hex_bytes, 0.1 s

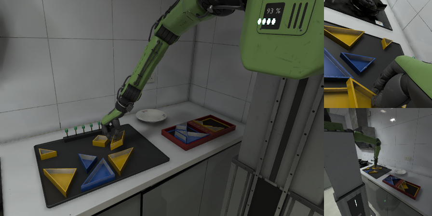R -191 453 776, 13 99 1, -99 13 -5, 0, tips 15 39 124, 23 52 125, 6 52 125, -11 43 56. Base. Camera 550, 2 36 93, 100 -6 0

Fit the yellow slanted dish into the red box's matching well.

800800800800800800FF78008008008008008008008008008008008006B77FC85A
